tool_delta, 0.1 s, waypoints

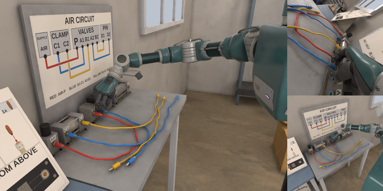R -173 404 866, -27 96 -6, -35 -16 -92, 20, tips 16 29 124, 24 65 125, 6 65 125, -10 42 60, -21 40 55. Base. Camera 454, 0 37 93, 100 0 0

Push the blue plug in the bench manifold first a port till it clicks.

R509500499500497493501t500500500i500500500m501500500r500499505l500501501 B500500500
